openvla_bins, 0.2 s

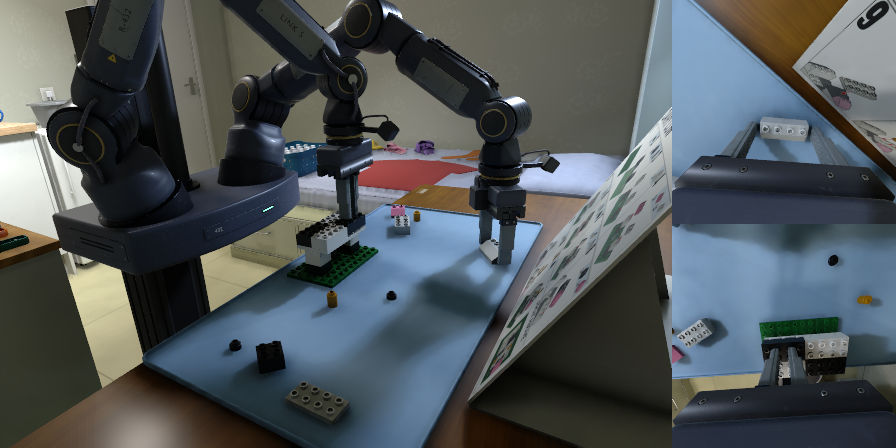R 23 -25 775, 6 94 34, -54 32 -78, 12. L 283 41 772, 6 93 35, 5 35 -94, 78. Base. Camera 346, -7 -94 -34

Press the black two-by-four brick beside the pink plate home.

128 134 130 128 128 128 29 128 128 128 128 128 128 180 128 128 128
